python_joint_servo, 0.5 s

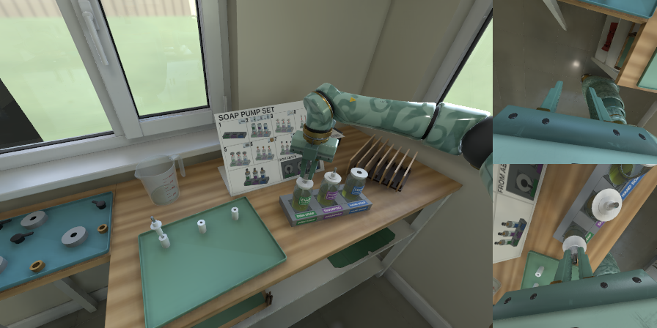R joints 103 62 -95 93 -122 106 48, 513 -384 169, 0 0 -100, -78 -62 0, 12. L joints 83 81 -62 118 139 -128 82, 401 403 227, 0 1 -100, -1 -100 -1, 46. Torso joints 282. Base. Head -24 37. Camera 168 -35 552, 73 -33 -60, -41 -91 0
right.servo_j([1.800, 1.090, -1.663, 1.622, -2.133, 1.856, 0.842])
right.gripper.move(0.012)
left.servo_j([1.454, 1.411, -1.074, 2.053, 2.418, -2.228, 1.424])
left.gripper.move(0.046)
torso.move(0.282)
base.move(0.000, 0.000, 0.000)
head.move(-0.421, 0.648)

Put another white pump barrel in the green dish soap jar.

right.servo_j([1.758, 1.087, -1.659, 1.618, -2.132, 1.810, 0.863])
right.gripper.move(0.000)
base.move(0.000, 0.000, -0.001)
head.move(-0.420, 0.648)
